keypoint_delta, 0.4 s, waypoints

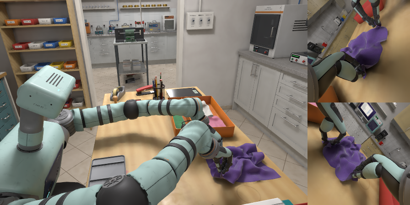R 212 487 517, 10 99 3, 96 -11 27, 0, tips 14 35 106, 18 46 106, 4 41 107. L 222 526 661, 2 100 -1, -89 2 46, 0, tips 13 -34 103, 17 -46 104, 4 -45 105. Base. Camera 1448, -1 41 91, 100 3 0

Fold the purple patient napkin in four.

R500500500t500518494i499489496m499493497 L499490501495501503503500499t501492497i500504499m500503499
